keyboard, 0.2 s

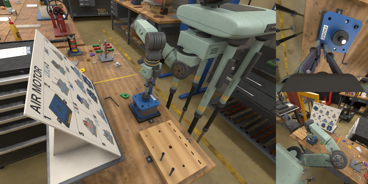R 82 444 558, 0 100 0, -76 0 -65, 8. Base. Camera 524, 4 64 77, 100 -7 0

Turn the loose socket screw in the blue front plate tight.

> d1 w1 e8 x2
